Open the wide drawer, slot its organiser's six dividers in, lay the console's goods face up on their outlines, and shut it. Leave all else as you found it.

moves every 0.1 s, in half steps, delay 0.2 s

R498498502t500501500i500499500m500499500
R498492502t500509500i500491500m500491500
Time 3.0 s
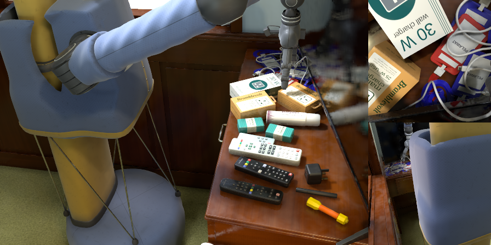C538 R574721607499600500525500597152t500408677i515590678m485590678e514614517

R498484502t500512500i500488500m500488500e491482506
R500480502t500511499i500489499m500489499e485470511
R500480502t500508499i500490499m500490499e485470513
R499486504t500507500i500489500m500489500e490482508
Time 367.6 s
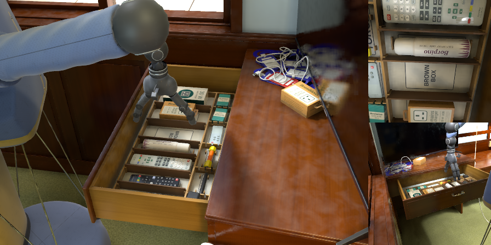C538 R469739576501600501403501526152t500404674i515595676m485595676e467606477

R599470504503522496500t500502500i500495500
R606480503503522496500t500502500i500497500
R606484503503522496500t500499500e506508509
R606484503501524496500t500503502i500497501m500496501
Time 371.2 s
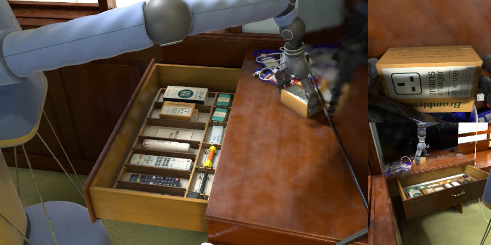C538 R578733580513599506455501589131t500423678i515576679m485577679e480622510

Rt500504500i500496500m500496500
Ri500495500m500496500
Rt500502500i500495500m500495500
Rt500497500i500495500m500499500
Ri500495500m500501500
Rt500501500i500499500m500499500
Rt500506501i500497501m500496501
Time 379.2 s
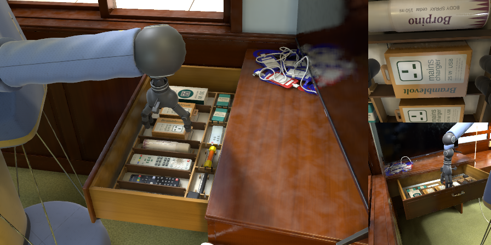C538 R468761592505599514406500533130t500423676i515575678m485575678e476625485

R476416516500520500500t500506500i500496500m500495500e487448503
R461442521500530500500i500496500e495464525
R453470529500534500500i500496500m500495500e504478540
R451488531500536498500t500502500i500496500m500495500e510490549
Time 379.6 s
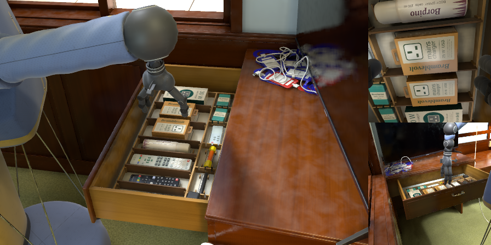C538 R466745594507599514409501541124t500426676i515573678m485573678e473616484

R449498530500538498500i500496500m500495500e513496556
R447498528500538498500t500503500i500495500m500495500e512494560
R447500528500536500500t500503500i500495500m500495500e509492565
R449498530500536498500t500504500i500495500m500495500
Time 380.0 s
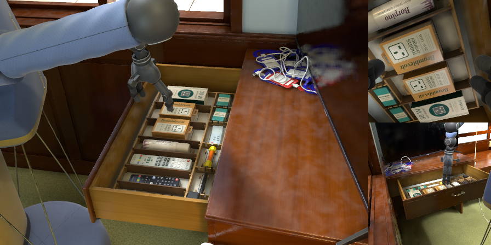C538 R456741599511599512422501563116t500429676i515568678m485567678e475611495

R449498532500536498500t500504500i500495500m500495500
R449498530500536498500t500504500i500495500m500495500
R449498528500538498500t500503500i500495500m500495500
R447498528502538498500t500504500i500495500m500495500
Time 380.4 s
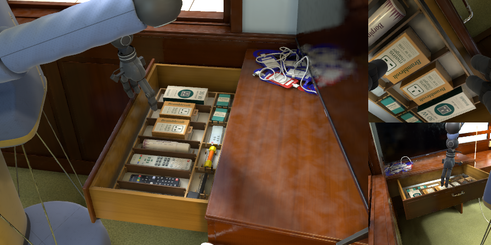C538 R445741606516598509444502583105t500434676i515562678m485561678e476609515

R449498530502538498500t500504500i500495500m500495500e495490583
R449498530500536498500t500504500i500495500m500495500
R449498530500536498500t500504500i500495500m500495500
R449498530500536498500t500504500i500495500m500495500e477470591
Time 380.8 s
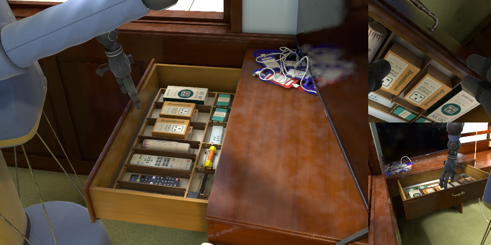C538 R435741611518598506466501594096t500438676i515557678m485556678e476607529

R449498530500538498500t500504500i500495500m500495500e466450595
R453498529500536498500t500504500i500495500m500495500e466460587
R465504521500528500500t500504500i500495500m500495500e483488556
R479508512502520500500t500505500i500495500m500495500
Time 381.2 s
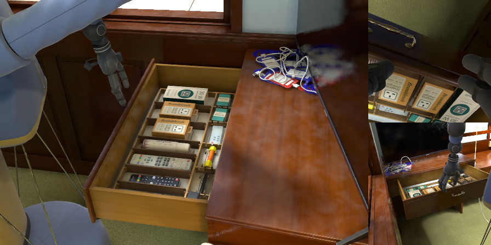C538 R425741617521598501492500600086t500442676i515551678m485550678e471600550

R491506504t500505500i500495500m500495500
Rt500505500i500495500m500495500
R498498502500500500500t500505500i500495500m500495500
Rt500505500i500495500m500495500
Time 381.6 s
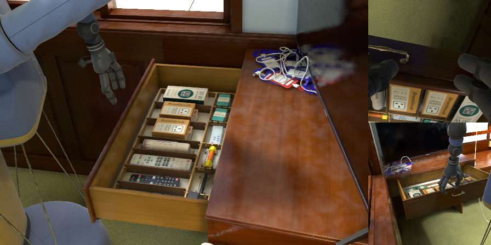C538 R420742620521598499508500600075t500448676i515546678m485545678e468599560

Rt500505500i500495500m500495500
Rt500505500i500495500m500495500
Rt500505500i500495500m500495500
Rt500505500i500495500m500495500
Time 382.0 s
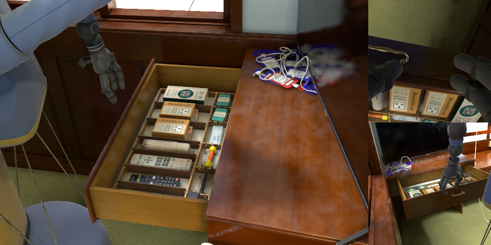C538 R420742620521598499508499600064t500453676i515540678m485539678e468599560

Rt500505500i500495500m500495500
Rt500505500i500495500m500495500
Rt500504500i500495500m500495500
Rt500504500i500495500m500495500
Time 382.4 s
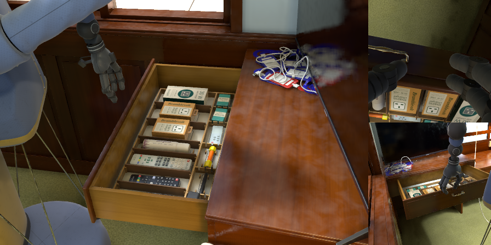C538 R420742620521598499508499600052t500459676i515535678m485533678e468599560

Rt500504500i500495500m500495500
Rt500504500i500495500m500495500
Rt500504500i500495500m500495500
Rt500504500i500495500m500495500
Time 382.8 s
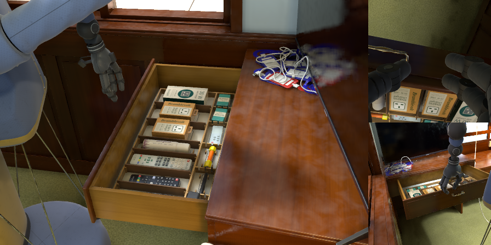C538 R420742620521598499508499600041t500464676i515529678m485528678e468599560

Rt500504500i500495500m500495500
Rt500504500i500495500m500495500
Rt500504500i500495500m500495500
Rt500504500i500495500m500495500
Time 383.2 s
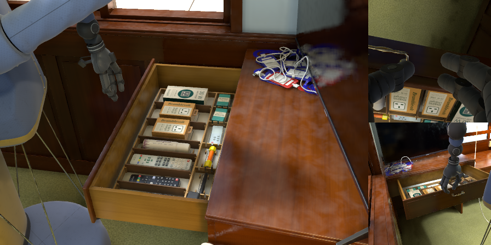C538 R420742620521598499508499600031t500469676i515523678m485522678e468599560

Rt500504500i500495500m500495500
Rt500504500i500495500m500495500
Rt500504500i500495500m500495500
Rt500504500i500495500m500495500
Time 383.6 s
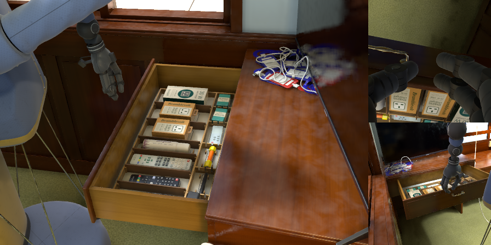C538 R420742620521598499508499600020t500474676i515517678m485516678e468599560

Rt500504500i500495500m500495500
Rt500504501i500494500m500495500
Rt500504501i500495500
Rt500505500
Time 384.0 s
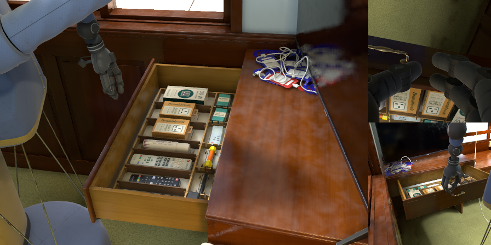C538 R420742620521598499508499600010t500479676i515512678m485510678e468599560

R498504502t500506500
R500520500t500506500
R500538500t500505500
R502552500498500500500t500506500
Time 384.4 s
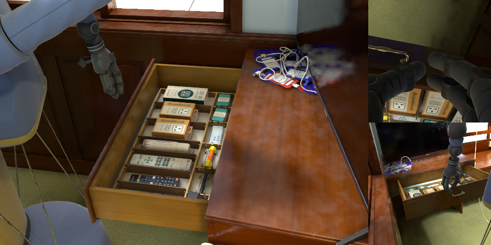C538 R420743620521598499508499600000t500485677i515507678m485507678e468600560

R502556500t500504498i500497499m500497499
R506548499t500509496i500492497m500492497e513538509
R511532498t500510495i500491496m500491496
R517514495t500514492i500488494m500488494
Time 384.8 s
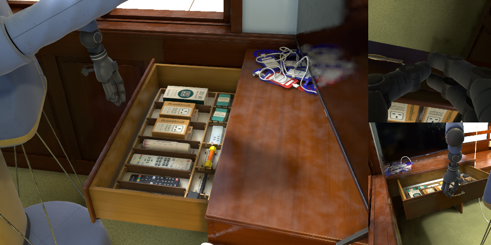C538 R421754620521598498508500600000t500491676i515506678m485506678e471610564

R522504494t500507496i500495497m500495497
R526498495t500503499i500498499m500498499
R530498494t500499501i500501501m500501501
R538498492i500501500
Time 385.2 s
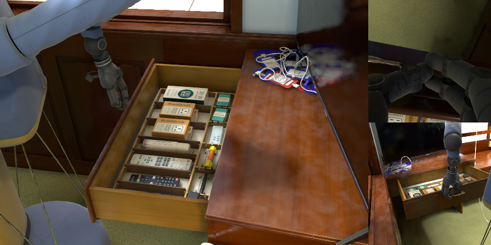C538 R424757619521598498508500600000t500493675i515503677m485503677e472611562

R560498488500502500500
R583498482e516500422
R598498479i500499500e512494419
R602498478e510496422
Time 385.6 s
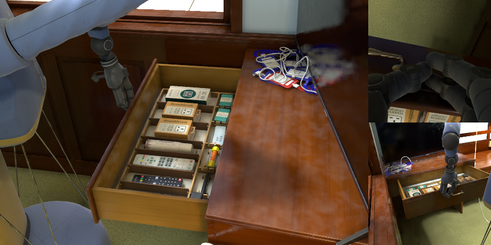C538 R431757617520598498507500600000t500492676i515505677m485504677e474612553

R600498480e509500426
R598498479e508504428
R598498479e505502434
R600498480e502500439
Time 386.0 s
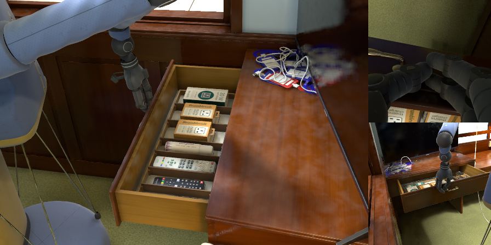C538 R449757613519598498508500600000t500492676i515505678m485505677e477611538

R600498480
R600498480501500496500
R598496479
R600496480e500502459
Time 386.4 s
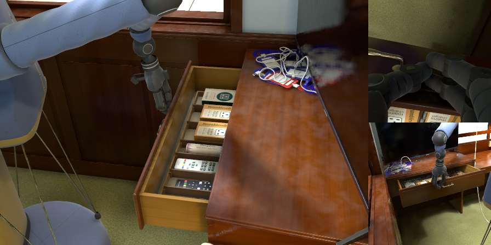C538 R468757609519598498508501600000t500492676i515505678m485504677e478611525

R600496480e499500467
R600496480e500504469
R598496479e500508471
R598496479e501508476
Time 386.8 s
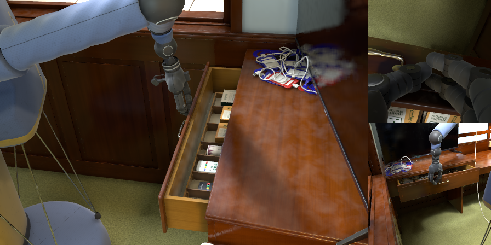C538 R488757604519598498508501600000t500491676i515505678m485504677e478612515

R591496482
R575496485
R557494489
R542494492
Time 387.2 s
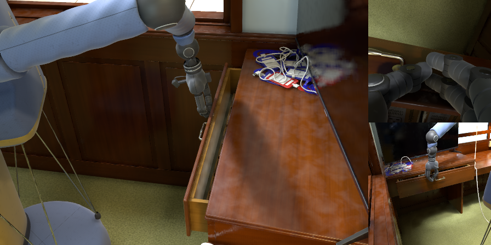C538 R504757601519598498508501600000t500491676i515505678m485504677e478613512

R536494495
R534494495
R531494496e500498502
R523494497
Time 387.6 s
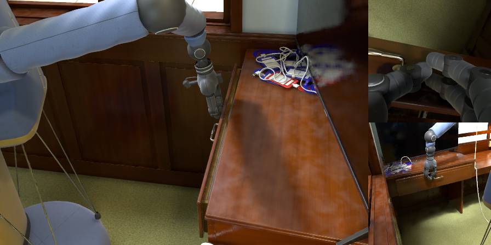C538 R512758599519598498508500600000t500491676i515505678m485505677e478615510

hold
hold
hold
hold
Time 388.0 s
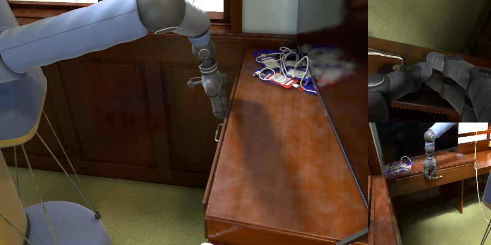C538 R515758598519598498508500600000t500491676i515505678m485505678e478614510

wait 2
R510494502
R512494500
R516494499
R516494499
R516494499
R516494499
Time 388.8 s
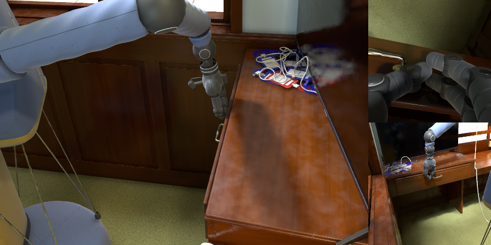C538 R516758598519598498508500600000t500491676i515505678m485505678e478614510

R516494499
R516494499
R515494499
R515494499
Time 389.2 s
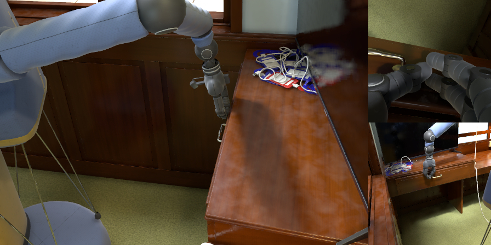C538 R518758598519598498508500600000t500491676i515505678m485505678e478615510

R514494501
R516494499
R500498502500500500500
R498496502500500498500
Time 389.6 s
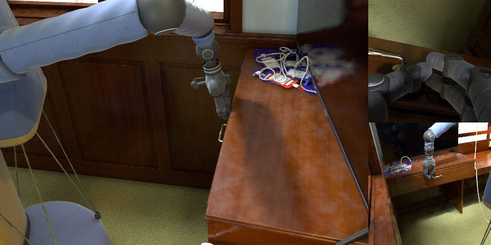C538 R519758597518598498508500600000t500491676i515505678m485505677e478615509

hold
hold
hold
hold
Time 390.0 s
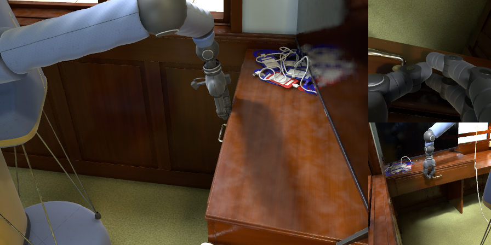C538 R518758597519598499508500600000t500491676i515505678m485505678e478615509

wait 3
R497494504498500498500
R480490508499502496500
R458484514t500499500i500501500m500501500
R433474517t500481507i500520506m500520506e495482505
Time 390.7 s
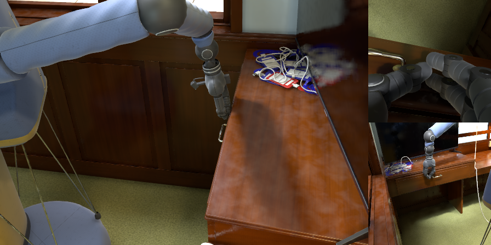C538 R518757598520598498508501600000t500491676i515505678m485505678e478615509

R416462522t500444509i500550509m500550509e492472509
R412452523t500427502i500575502m500574502e489466512
R414446523500500502500t500436493i500561496m500561496e488462510
R416444522i500542491m500542491e486462509
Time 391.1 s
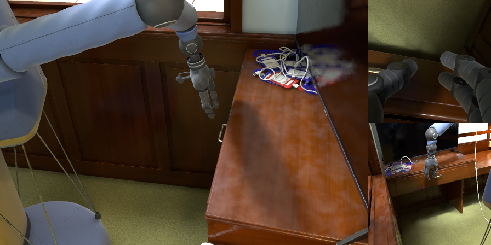C538 R502750601522598498508500600083t500444686i515549687m485549687e476608511

R423446519e486464509
R438458514e490472510
R457468512t500499500i500503499
R478484508
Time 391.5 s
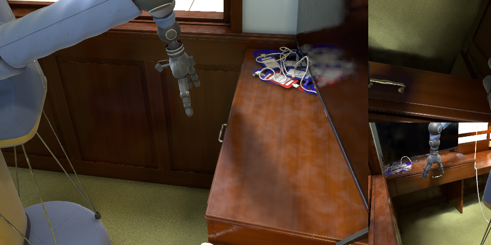C538 R487740605521598498508500600152t500408677i515590679m485590679e473600513

hold
hold
hold
hold
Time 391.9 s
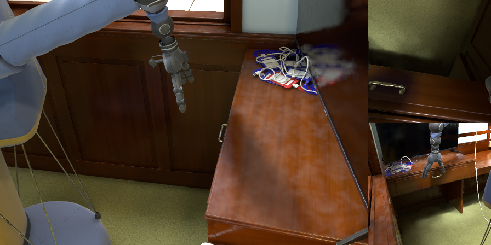C538 R484738606521598498508500600152t500408677i515591678m485591678e472598514

hold
hold
hold
hold
